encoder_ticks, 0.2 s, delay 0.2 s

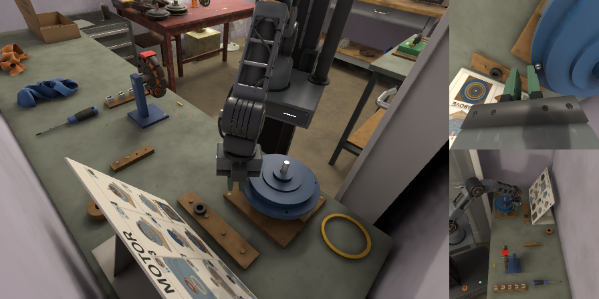R joints -10 44 84 0 52 -17, 581 90 88, -1 0 -100, -44 90 1, 15. Torso joints 493. Base. Camera 943 213 547, -67 -29 -68, -44 89 5
1938,2552,3005,2052,2639,1859,15,493,0,0,2048

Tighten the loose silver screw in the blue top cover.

1932,2531,3034,2050,2630,1868,15,493,0,0,2048
